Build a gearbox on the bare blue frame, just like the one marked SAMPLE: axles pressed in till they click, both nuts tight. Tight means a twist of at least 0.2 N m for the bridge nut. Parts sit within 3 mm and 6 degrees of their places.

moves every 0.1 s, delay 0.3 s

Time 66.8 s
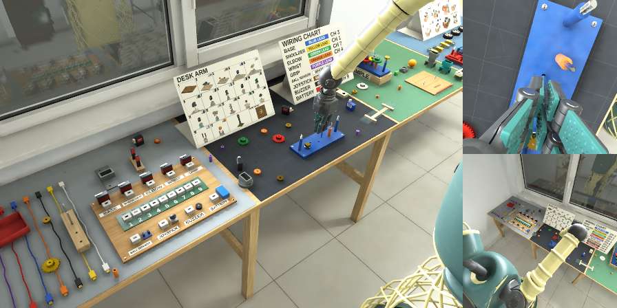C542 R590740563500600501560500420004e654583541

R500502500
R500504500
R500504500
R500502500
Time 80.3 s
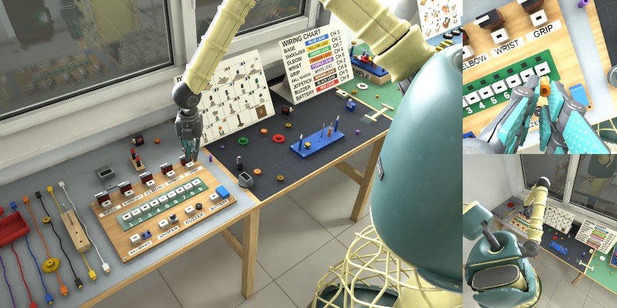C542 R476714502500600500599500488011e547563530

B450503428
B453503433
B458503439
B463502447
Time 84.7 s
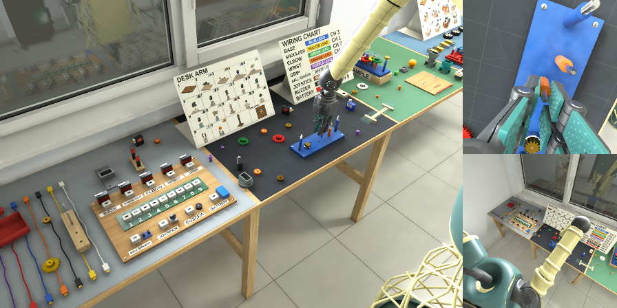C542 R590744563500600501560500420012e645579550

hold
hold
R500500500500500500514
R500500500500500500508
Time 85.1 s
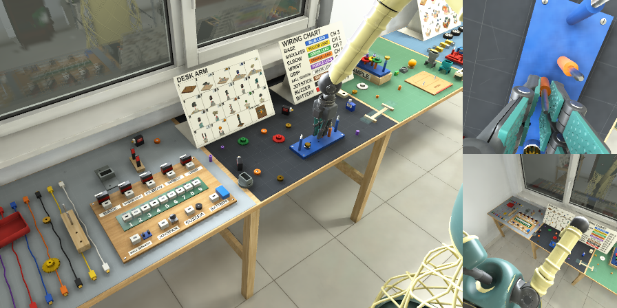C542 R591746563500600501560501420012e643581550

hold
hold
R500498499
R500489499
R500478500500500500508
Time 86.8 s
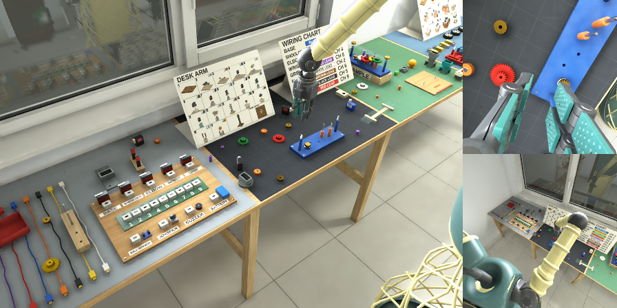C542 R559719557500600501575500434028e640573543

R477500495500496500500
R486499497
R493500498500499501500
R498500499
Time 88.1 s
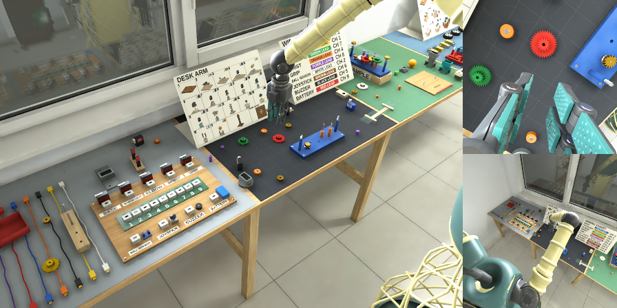C542 R540718552499600500582501442028e626580541

B542501535
B548502542
B553502548
B556502550
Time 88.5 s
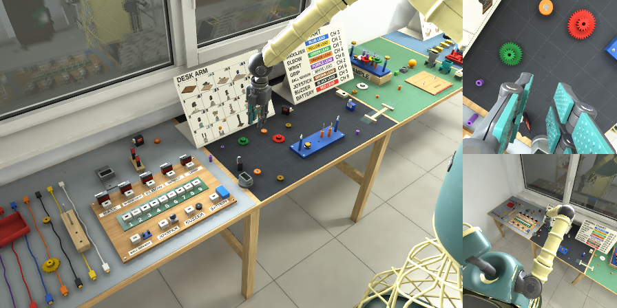C542 R516719546500600500586501449028e600580543

R499500499 B559503553
B561503555
B561503554
B559503554
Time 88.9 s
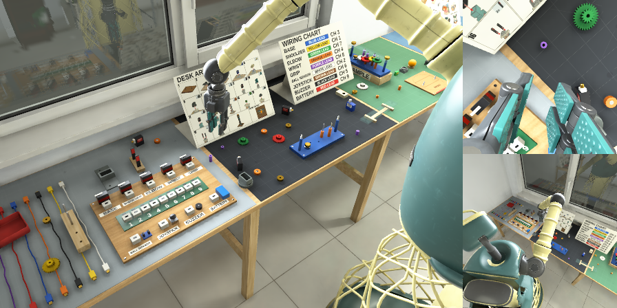C542 R475719532500600500593500463028e556580541

B557503552
B554503548
B549502544
B543502539
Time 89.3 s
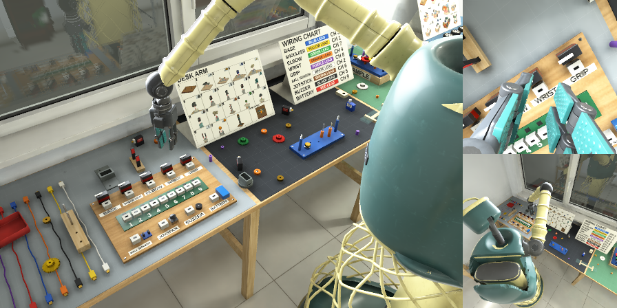C542 R431719509500600500598500479028e512580531

R502498501 B537502534
B530501526
B522501518
R502499501 B514501513
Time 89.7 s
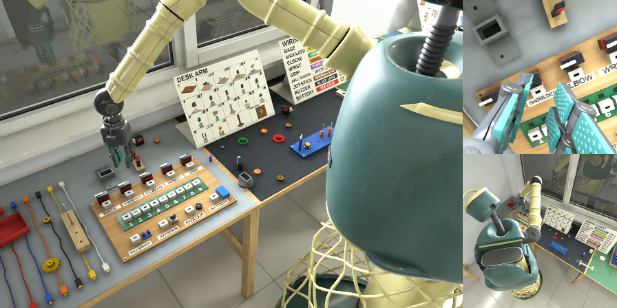C542 R401719485500600500600500492028e480580519

R502498502
R502498501
hold
hold
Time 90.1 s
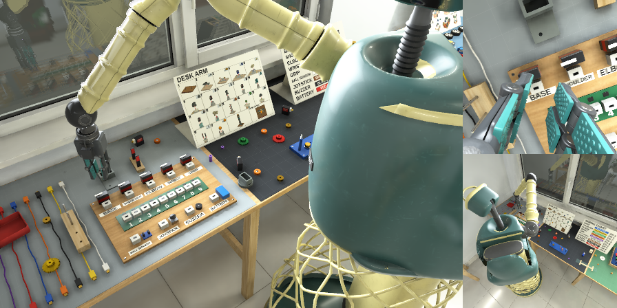C542 R390719477500600500600500497028e470580515

hold
hold
hold
hold
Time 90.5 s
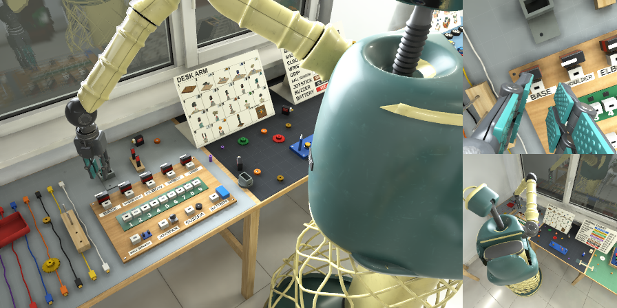C542 R390719476500600500600500497028e470580515

hold
hold
R495500492500498500500
R489499483500496500500
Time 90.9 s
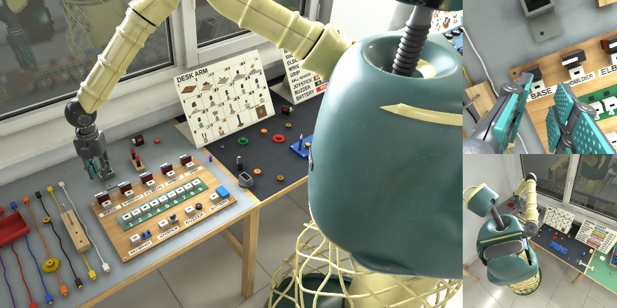C542 R390719476500600500600500497028e470580515

R482500472500494500500
R477500464500491500500
R475501461501490500500
R474502460500490501500
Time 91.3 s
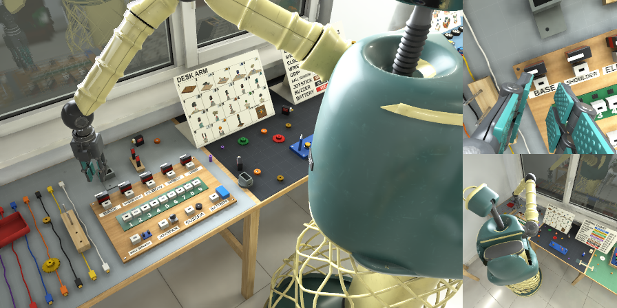C542 R386719469500600500600500503028e467583510

R475507462500490501500
R477512466500491500500
R483517474500493500500
R489520484500494501500
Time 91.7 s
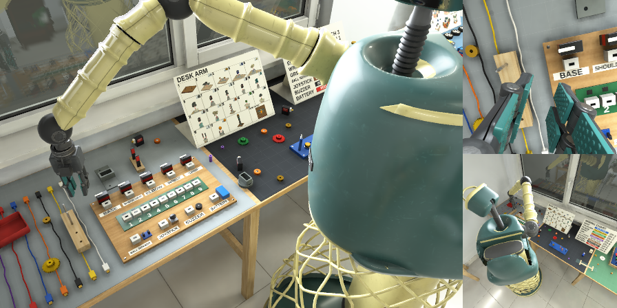C542 R375720452500600501598500518028e461593498

R495517492500495501500
R498511497
R500506499499499501500
hold
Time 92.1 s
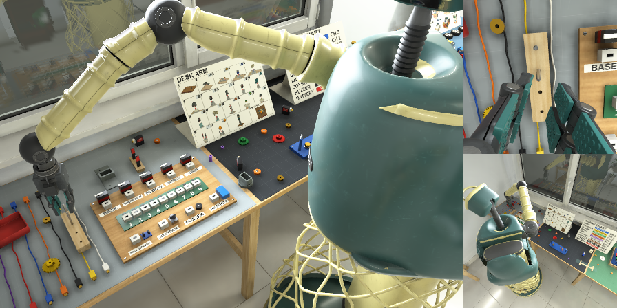C542 R369727444500600501596499527028e457604490

hold
hold
R500507500
R500515500e497513501
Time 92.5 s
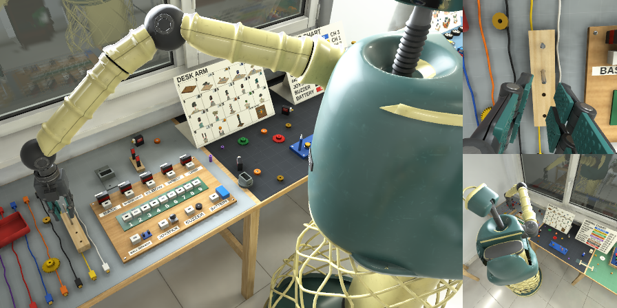C542 R369730443500600500596500529028e457605490

R500520500
R499521500
R500520500
R501517500
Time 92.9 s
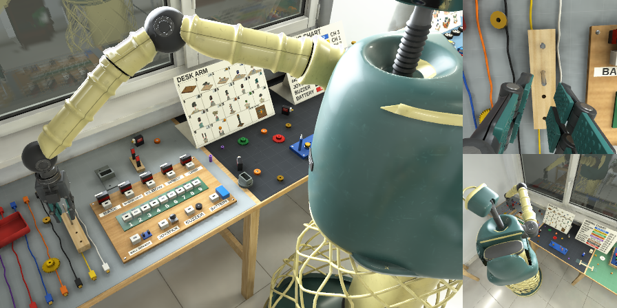C542 R369734443500600500596500529028e456609490

R501512500
R500508500
hold
hold
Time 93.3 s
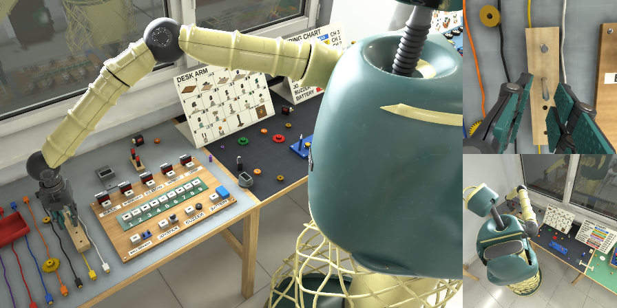C542 R369742444500600500596500529028e455614489

R500500500500500500472
hold
hold
hold
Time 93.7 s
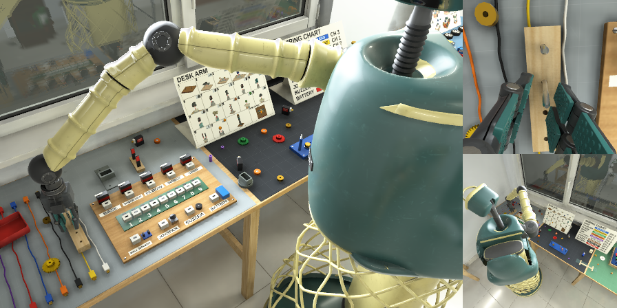C542 R369744444500600500596500529028e455615489

hold
hold
R500488500
R500475499
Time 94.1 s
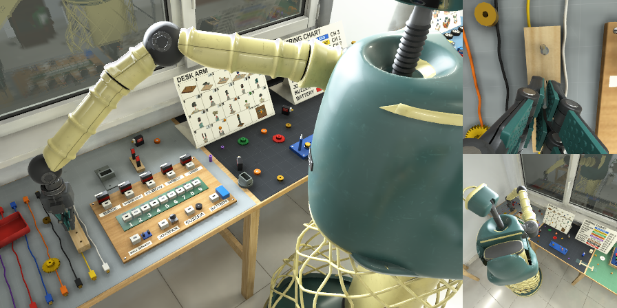C542 R369744444500600500596500529004e455615489

R500461500
R502452500
R503448499e508466508
R506452497e510467507
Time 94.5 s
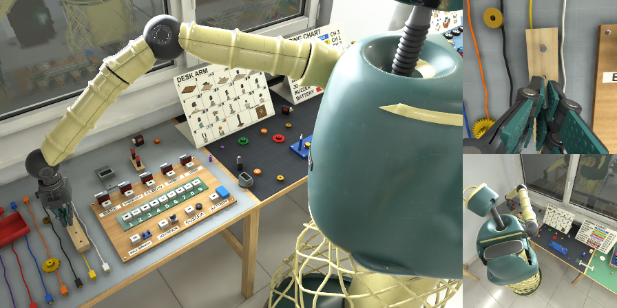C542 R369734444499600500596501529004e456608490

R519461492e512464506
R533471486e513462503
R543482482e514463499
R548491480e513467496
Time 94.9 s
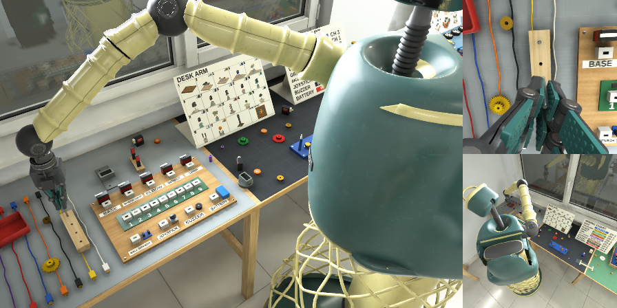C542 R375712441499600500596501529004e461592493

R549497479501500499500e512471493
R547499480
R542501482
R534500486
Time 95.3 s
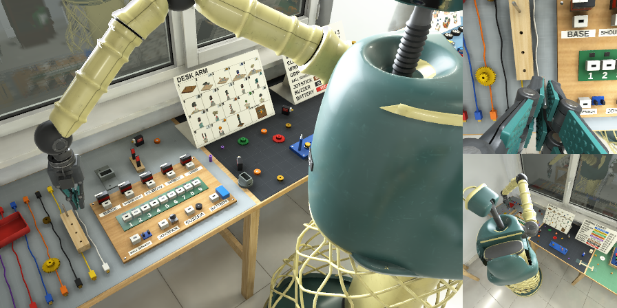C542 R395709432499600501596501529004e467576492

R524500490
R515500494
R507501497
R502500499
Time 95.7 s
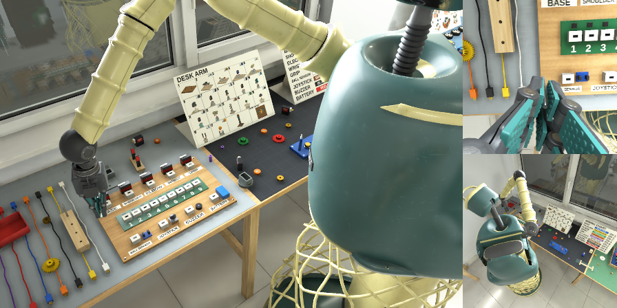C542 R409709427499600501596501529004e471568487

hold
hold
B497500497
B487500486
B474501474
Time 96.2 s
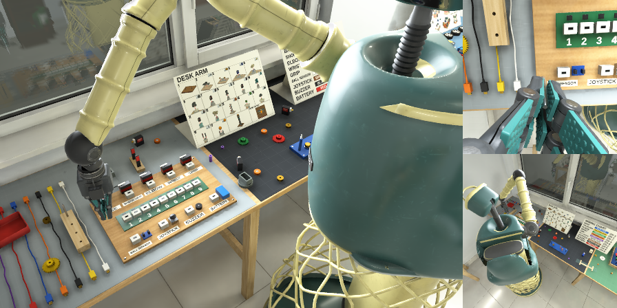C542 R410709427500600501596500529004e471567487

R504496503 B462501467
B452501460
R503497498500500501500 B445501450
B441502443
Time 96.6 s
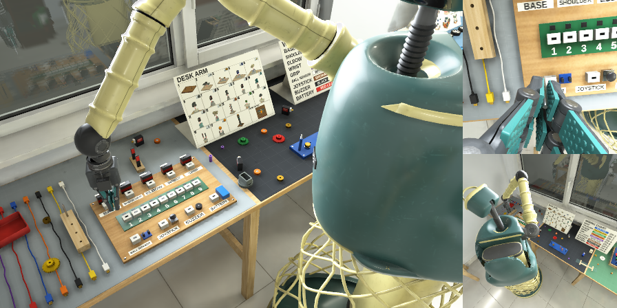C542 R421709445500600500598500519004e489568499

R500500501 B440502440
B442501442
B447501446
B455500453
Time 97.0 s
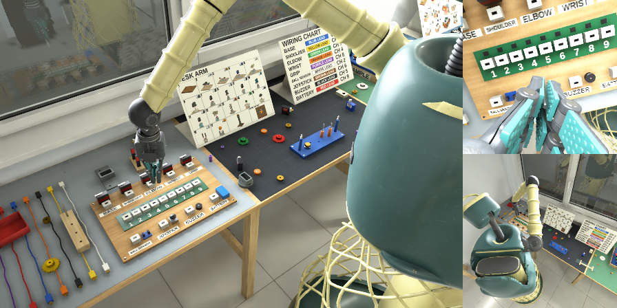C542 R449709470500600501600500503004e529567514

B466499465
R498502499 B479499477
B491498488
R497502499 B499498489
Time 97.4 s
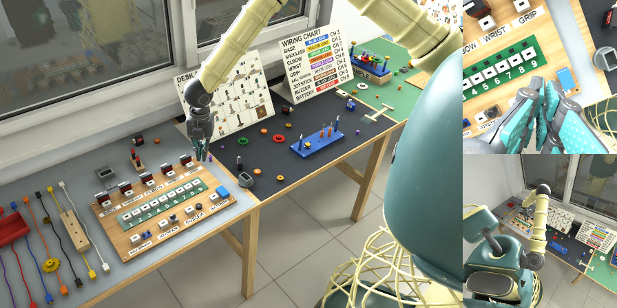C542 R480708490499600500599501487004e563567520

B501498480
B501498469
R503498502 B501498458
B501498449
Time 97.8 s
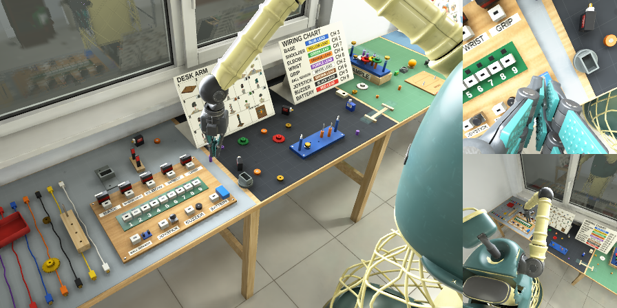C542 R485709494500600501599500483004e569567522

B500498441
R500500500 B500498435
B500498429
R501499501 B500498425
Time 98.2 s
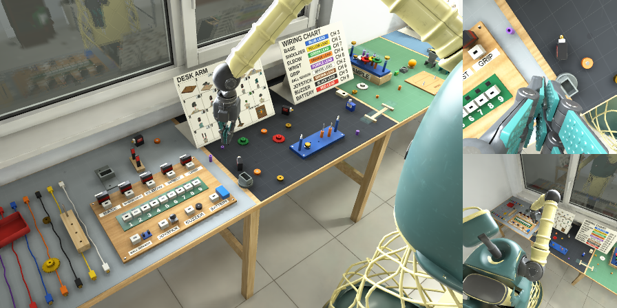C542 R502709521500600501595500467004e587567534

B500498423
B500498423
B500498424
B500498428
